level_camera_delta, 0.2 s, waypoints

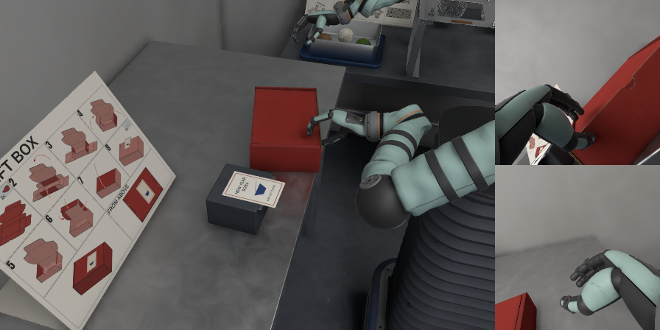R 143 597 1184, -56 57 -60, -73 1 69, 26, tips 13 20 105, 18 59 105, 3 59 105. L 158 673 854, -63 76 15, 74 65 -18, 30, tips 13 -18 105, 18 -61 106, 4 -61 105. Base. Camera 1556, -1 67 75, 100 1 0

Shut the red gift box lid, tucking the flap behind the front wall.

R500500500500500501501t501499499i500500500m500500500 L485500500500499498500t500500500i500500500m500500500 B500500500
